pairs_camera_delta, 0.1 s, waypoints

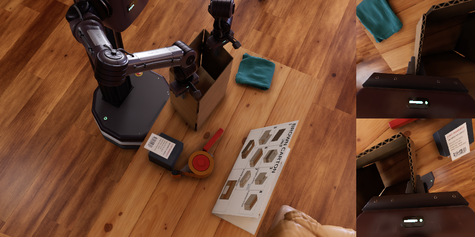R 24 -96 1587, 0 41 91, -80 55 -25, 3. L 171 -285 1674, -1 42 91, -80 55 -26, 3. Base. Camera 1624, 0 -42 -91

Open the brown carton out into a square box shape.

R: position x=+4 y=+7 z=-4 rotation rx=-0.7 ry=-6.4 rz=-13.9 grip=-1 | L: position x=-6 y=+0 z=+0 rotation rx=+0.2 ry=-6.5 rz=-13.9 grip=+1 | base forward=+0 left=+0 turn_left=+0.0
